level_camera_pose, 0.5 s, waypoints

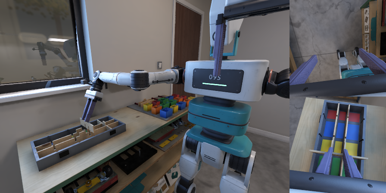R -344 317 707, -29 88 -37, -71 6 70, 31. L 235 30 299, 0 100 0, -73 0 69, 128. Base. Camera 443, 0 26 97, 100 2 0
R414579427471588463429506570031 L559508325500600500427500569128 B500500500

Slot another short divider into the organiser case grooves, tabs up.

R414581427471588463429506570020
